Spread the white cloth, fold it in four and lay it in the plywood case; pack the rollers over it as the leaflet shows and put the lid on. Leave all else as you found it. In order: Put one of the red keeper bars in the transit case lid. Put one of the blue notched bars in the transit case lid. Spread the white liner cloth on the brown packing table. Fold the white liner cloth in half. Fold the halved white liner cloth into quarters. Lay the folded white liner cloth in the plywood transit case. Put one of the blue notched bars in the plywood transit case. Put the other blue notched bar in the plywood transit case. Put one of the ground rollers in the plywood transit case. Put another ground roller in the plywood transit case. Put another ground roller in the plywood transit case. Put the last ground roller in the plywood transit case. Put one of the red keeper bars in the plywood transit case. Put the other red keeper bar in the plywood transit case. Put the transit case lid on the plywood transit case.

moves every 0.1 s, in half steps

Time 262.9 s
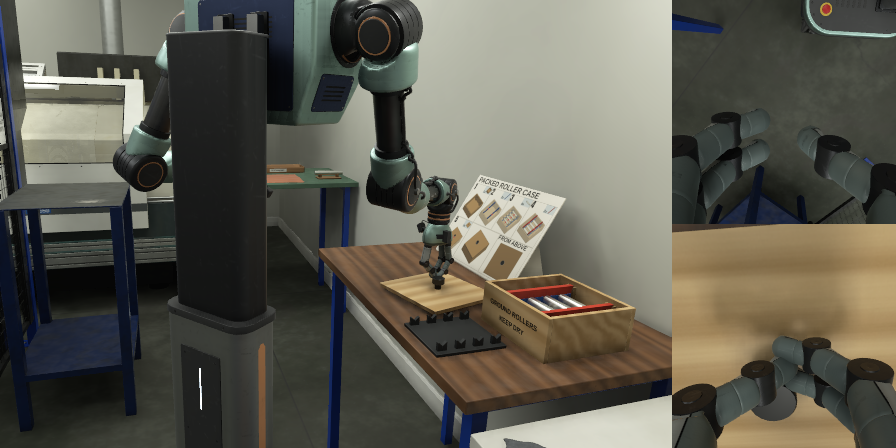C514 R571619588500600500586500551000t500501639i512500643m488506642e531547520 L439597612500600500446500416018t500518645i512483647m488483647e385545553

Rt500513492i500485492m500492496
Rt500489506i500506504m500509505
Rt500485506i500513504m500507505
Rt500477505i500522503m500514504
Rt500474502i500527501m500519501
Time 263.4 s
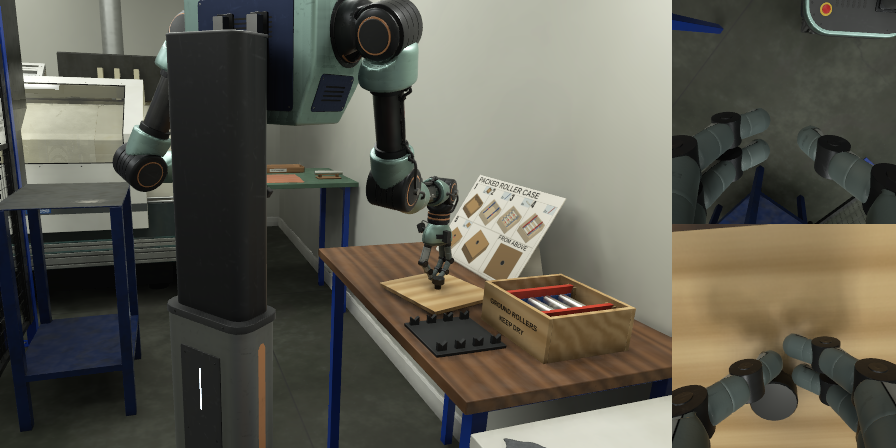C514 R570619588500600500586500551003t500490644i512508646m488513646e531547520 L439597612500600500446500416018t500518645i512483647m488483647e385545553

Rt500480500m500517500
Rt500489500
hold
Rt500500501
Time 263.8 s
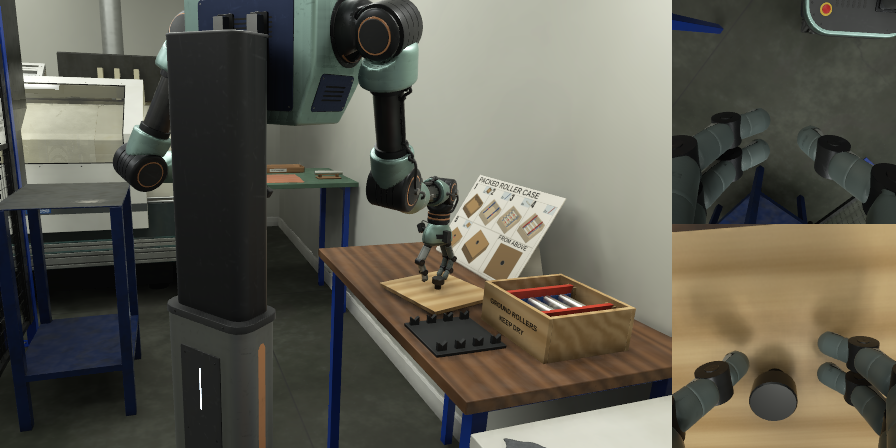C514 R571619588500600500586500551046t500468645i512530647m488530647e531547520 L439597612500600500446500416018t500518645i512483647m488483647e385545553

R497498493
R496498482
R500498477
R505498474
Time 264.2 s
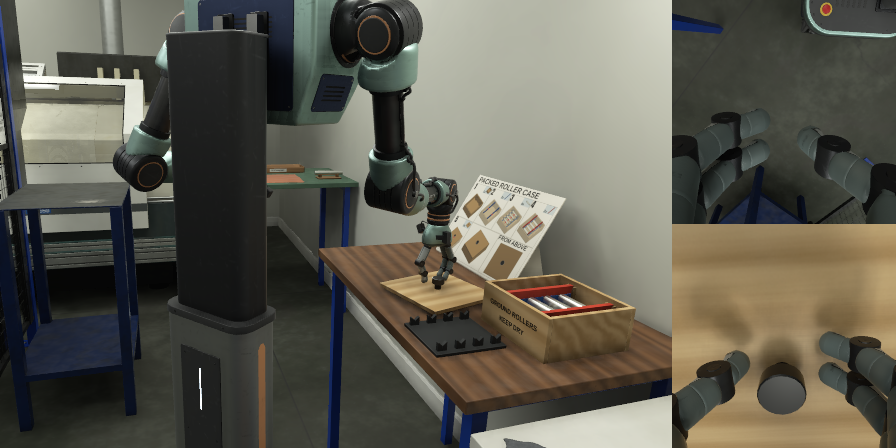C514 R570619585500600500586500551046t500468646i512531647m488531647e530548517 L439597612500600500446500416018t500518645i512483647m488483647e385545553

R510498475
R510500475
R509498484
R504498492
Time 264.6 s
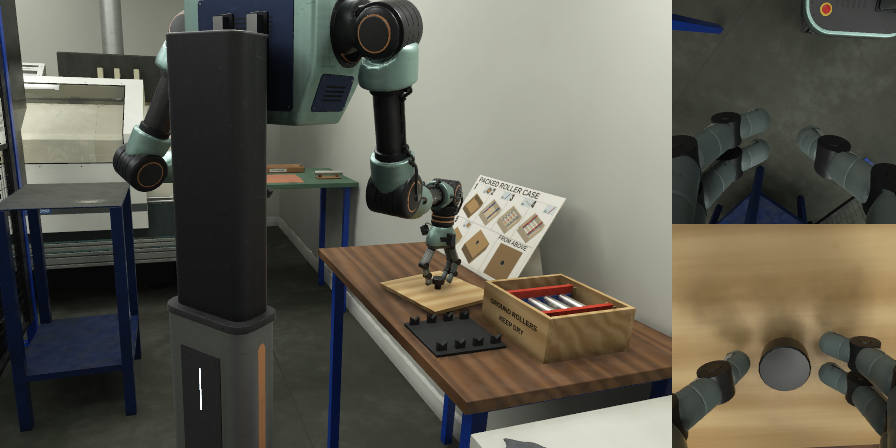C514 R572619581500600500586500551046t500468646i512531647m488531647e531549514 L439597612500600500446500416018t500518645i512483647m488483647e385545553

hold
hold
Rt500504500i500497500m500497500
Rt500506500i500495500m500495500
Rt500506500i500495500m500495500
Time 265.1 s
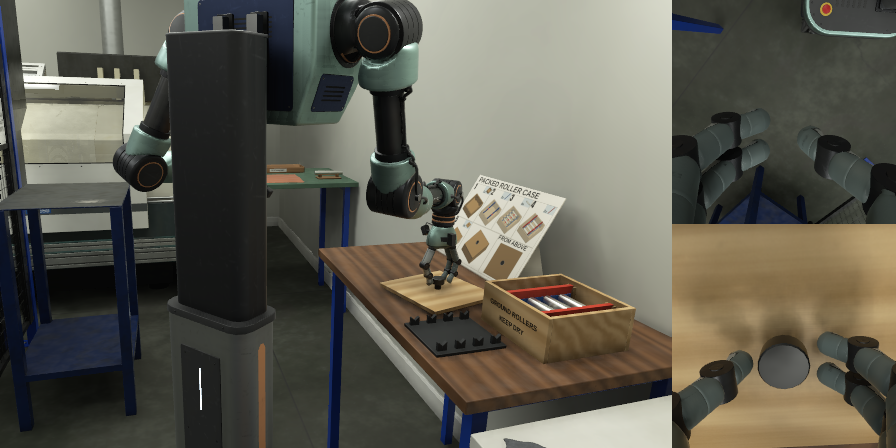C514 R572619581500600500586500551041t500471646i512529647m488529647e531549514 L439597612500600500446500416018t500518645i512483647m488483647e385545553

Rt500506500i500495500m500495500
Rt500506500i500495500m500495500
Rt500502499i500495500m500495500
Ri500495500m500495500
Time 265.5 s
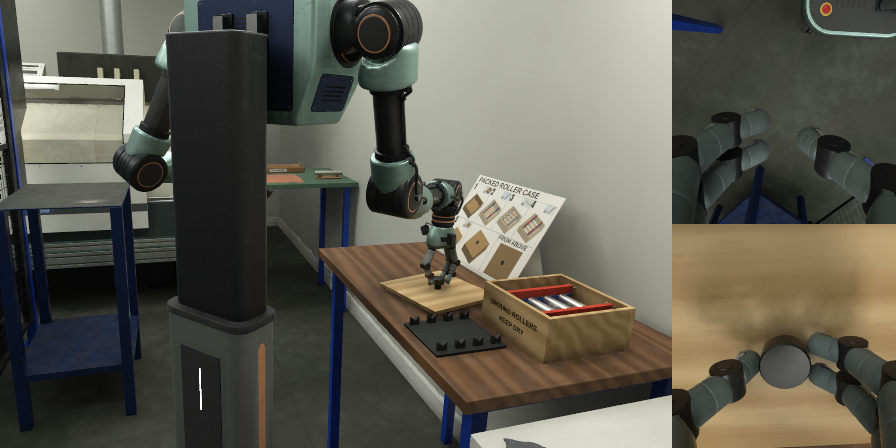C514 R572619581500600500586500551030t500476646i512523647m488523647e531549514 L439597612500600500446500416018t500518645i512483647m488483647e385545553

Rt500500499i500495500m500495500
Ri500495500m500499500
Rt500505499i500497499m500497499
Rt500518494i500489496m500488496
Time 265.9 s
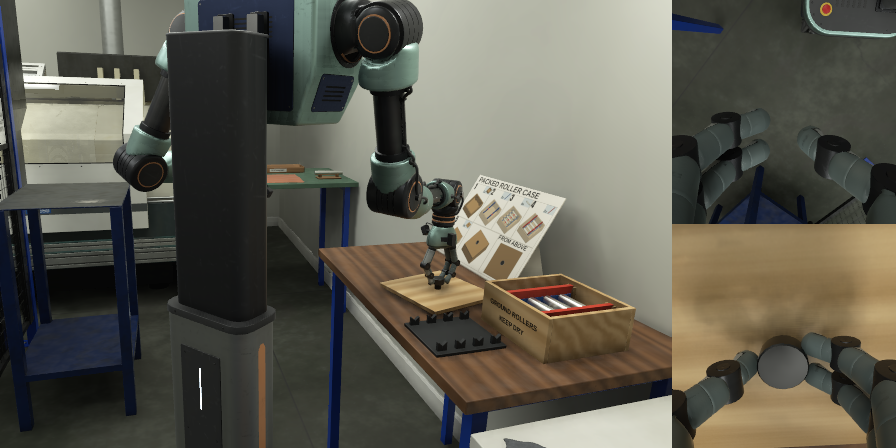C514 R572619581500600500586500551028t500476646i512520647m488521647e531549514 L439597612500600500446500416018t500518645i512483647m488483647e385545553

Rt500526489i500483493m500482493
Rm500482493
Rt500524490i500482493m500481493
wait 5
R501496497
hold
hold
hold
